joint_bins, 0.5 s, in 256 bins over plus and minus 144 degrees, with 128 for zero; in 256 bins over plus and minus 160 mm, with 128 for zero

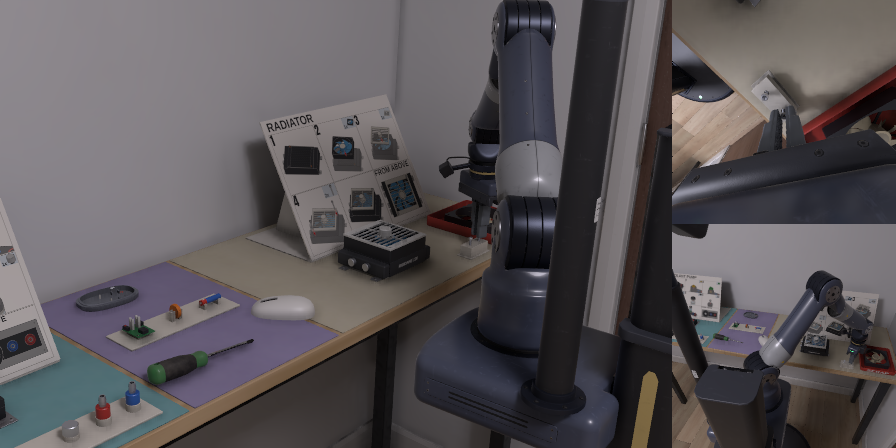R joints 54 46 81 0 52 -117, 350 -395 47, 0 0 -100, 89 -45 0, 8. Torso joints 491. Base. Camera -452 1210 692, 56 -76 -34, -80 -60 3

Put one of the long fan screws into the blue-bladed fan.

128 125 127 128 132 125 0 128 128 128 128
